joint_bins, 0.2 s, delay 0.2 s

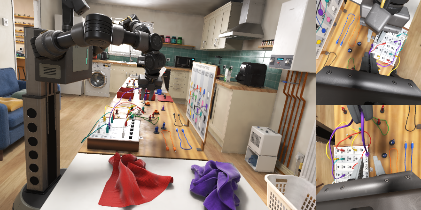R joints 107 31 -110 81 -68 39 35, 569 -205 993, -18 40 -90, 94 34 -4, 30. L joints 123 -7 -118 80 -36 27 -58, 562 -133 1075, 14 -40 -90, -94 -34 0, 2. Torso joints 704. Base. Camera 710 -1260 1215, -7 97 -23, 99 10 10

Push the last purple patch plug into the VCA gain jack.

128 127 128 128 128 128 128 69 128 128 128 128 128 128 128 0 128 128 128 128
